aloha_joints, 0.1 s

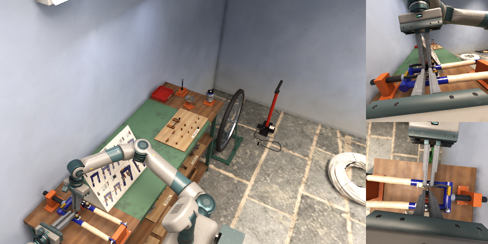R joints 105 16 -91 79 -72 85 -22, 663 13 129, 2 20 -98, 100 -7 1, 11. L joints 69 42 -65 88 -38 53 -69, 665 56 120, -1 -98 -20, -100 1 0, 11. Torso joints 577. Base. Camera -173 645 1568, 30 -69 -66, -89 -45 6
[1.213, 0.734, -1.139, 1.538, -0.662, 0.928, -1.199, 0.09, 1.837, 0.282, -1.583, 1.384, -1.260, 1.481, -0.390, 0.09, 0.577, 0.000, 0.000, 0.000]

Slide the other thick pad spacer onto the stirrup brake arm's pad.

[1.213, 0.733, -1.139, 1.540, -0.661, 0.929, -1.199, 0.00, 1.837, 0.280, -1.583, 1.384, -1.260, 1.481, -0.389, 0.00, 0.577, 0.000, 0.000, 0.000]
